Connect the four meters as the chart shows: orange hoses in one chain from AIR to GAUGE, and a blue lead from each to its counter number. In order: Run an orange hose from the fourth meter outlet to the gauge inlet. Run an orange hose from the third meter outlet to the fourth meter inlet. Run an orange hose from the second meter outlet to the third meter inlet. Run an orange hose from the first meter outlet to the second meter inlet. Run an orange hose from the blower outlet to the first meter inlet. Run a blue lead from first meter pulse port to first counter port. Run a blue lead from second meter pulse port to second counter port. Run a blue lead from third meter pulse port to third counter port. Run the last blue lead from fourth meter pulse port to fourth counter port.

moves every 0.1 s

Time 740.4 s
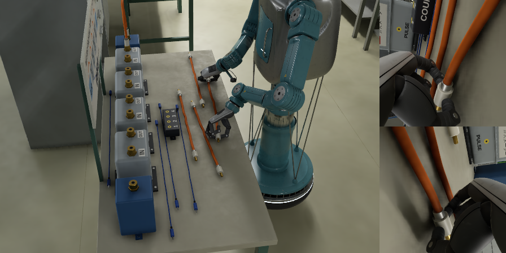C539 R516801715496585553400500492008t518531606i518562608m506545563e573751757 L524801600503584446600501506006t521468606i523439608m506455562e583727573

R498478501491500504500 L500480502509500505500t503484492
R495466501485500507500i504482489e502495524 L497466503514499508500
R492462502483500507500t501517491 L495462505516498509500
R490463503483501507500 L492462507516497509500
R487464503483502507500 L489463509516497509500t500484492i502516491
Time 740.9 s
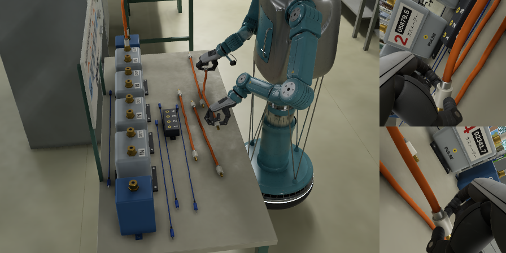C539 R512784715486595528401487495007t518531607i518561608m506545563e574749768 L521784604491595469598513511006t523468606i519439608m506455562e587717564

R484464503483502507500 L486464512516497509500
R482465503484502506500 L484465514516496509500t499487494i501513493
R480467503484503506500e494494512 L481467515516496509500t499492497i500509496e497491496
R478468502483504506500e492495510 L479468517516496509500t497494498i500507497e493494498
R476468502483504506500 L477469518516495508500
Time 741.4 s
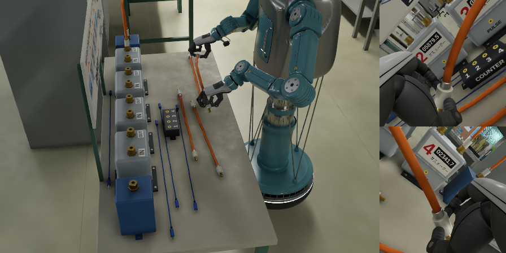C539 R502766715476597499403476506007t518531607i518561608m506545563e572746775 L511766613476597496594524524007t522469607i518438608m506455562e587711561

R474470502483504505500 L476470519516494508500t498493497
R472472501483505505500 L473471521516494508500
R471473500484505505500 L472474522515494508500t500491495i502510495
R470475497484505505500 L470476523515494507500t500489494i502511494
R469477495483506504500 L468477525516493507500t500487494i503513493
